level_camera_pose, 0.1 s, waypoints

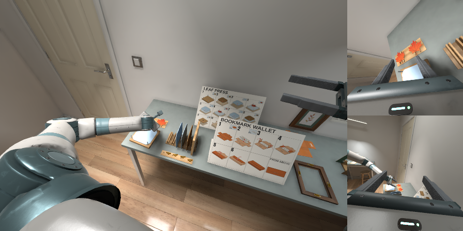R 375 258 393, -78 10 62, 62 0 78, 128. L -148 716 687, -4 69 73, 72 52 -46, 76. Base. Camera 833, 0 70 72, 100 0 0
R594565348422510562562500578128 L463679422496569573572552454076 B500500500

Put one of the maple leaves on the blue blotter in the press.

R594565348422510562562499578128 L470683433517576563584522451094
